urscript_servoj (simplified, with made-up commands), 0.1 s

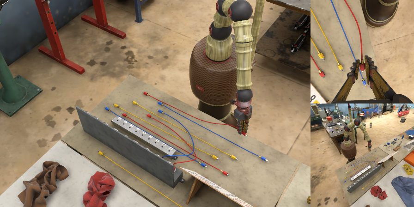R joints -51 19 33 102 8 21 -37, 345 417 97, 1 10 -99, -99 16 0, 17. Torso joints 277. Base. Camera 1509 977 1792, -44 -48 -76, -69 72 -6
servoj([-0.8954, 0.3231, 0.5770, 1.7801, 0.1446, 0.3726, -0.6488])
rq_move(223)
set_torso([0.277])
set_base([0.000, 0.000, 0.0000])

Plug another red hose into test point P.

servoj([-0.8640, 0.2858, 0.5485, 1.8180, 0.0470, 0.4070, -0.2468])
rq_move(255)
set_base([0.000, 0.000, 0.0003])
